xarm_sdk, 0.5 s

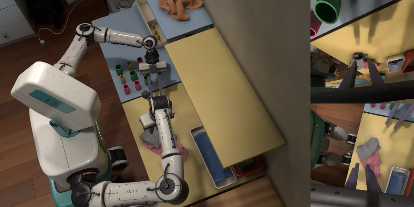R 357 -28 212, -13 12 -98, 99 11 -12, 21. L 435 181 98, -20 -68 -70, 96 -28 0, 34. Base. Camera 267 -600 1515, 9 46 -88, 93 -35 -9
right.set_servo_cartesian([357.3, -27.6, 211.9, -173.3, -7.5, 95.3])
right.set_gripper_position(139)
left.set_servo_cartesian([434.8, 181.1, 98.4, -179.7, 45.2, 74.2])
left.set_gripper_position(224)
base.move(0.0, 0.0, 0.0)

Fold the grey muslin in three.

right.set_servo_cartesian([353.3, -43.3, 189.9, -170.0, -6.5, 77.3])
right.set_gripper_position(159)
left.set_servo_cartesian([434.7, 181.2, 98.3, -179.7, 45.2, 74.2])
base.move(0.2, 0.0, 0.0)
